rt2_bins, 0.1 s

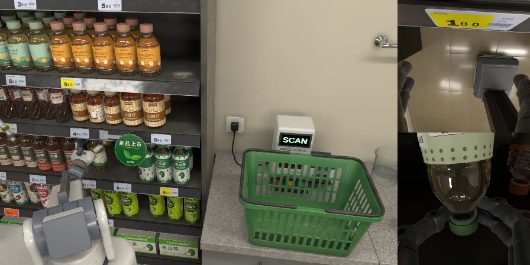R 651 69 189, 98 5 19, -4 100 -3, 29, tips 0 -23 145, 12 23 146, -12 24 146. L 532 415 239, 0 0 -100, 0 -100 0, 126, tips 0 75 145, 12 -74 147, -12 -74 147. Camera -427 -553 915, 85 13 -52, 15 -99 -1

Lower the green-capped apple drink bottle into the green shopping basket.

0 117 126 127 128 128 121 227 128 128 128 128 128 128 128 128 128 128 128 128 128 128 128 0 128 128 128 128 128 128 128 128 128
